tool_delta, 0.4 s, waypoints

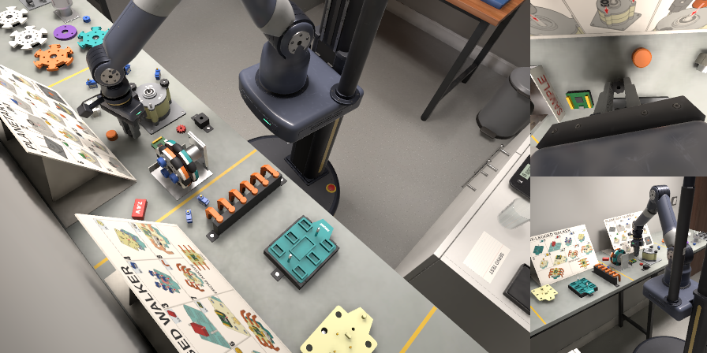R -318 775 628, 0 100 0, -86 0 52, 22. Base. Camera 1669, 5 84 54, 100 -6 0

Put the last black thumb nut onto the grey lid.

R494497458500500432478 B500500500
